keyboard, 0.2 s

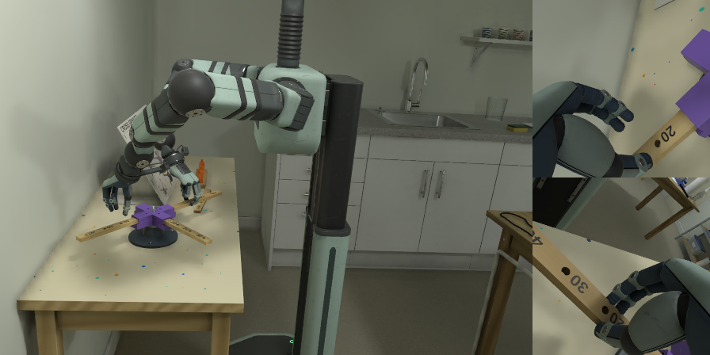R -196 540 1369, 4 100 2, 78 -2 -62, 16, tips 13 24 104, 20 53 105, 6 53 105, -9 36 47. L -355 502 1177, 0 100 -1, 80 0 -60, 34, tips 12 -16 104, 20 -63 106, 5 -63 105, -8 -34 56. Base. Camera 620, 2 31 95, 100 -7 0

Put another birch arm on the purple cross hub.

R> x15 thumb 0 0 -1
